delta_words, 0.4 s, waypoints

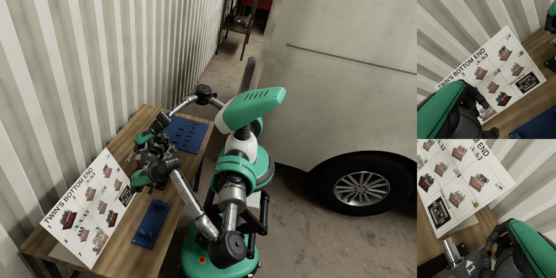R -204 936 963, 1 100 0, -95 0 -31, 0, tips 16 35 105, 20 57 107, 7 43 67, -10 40 59, -21 39 54. L -141 830 646, 0 100 -1, 97 -1 -24, 22, tips 15 -21 124, 15 -72 125, 6 -43 74, -10 -40 66, -21 -39 60. Base. Camera 1112, 9 63 77, 99 -14 0

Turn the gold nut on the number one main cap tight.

R right 1 up 1 cw 53t503515492i502486491m500501496r499502498l500501499 L near 1t500500500i500500500m500500499r500500500l500500500 B500500500
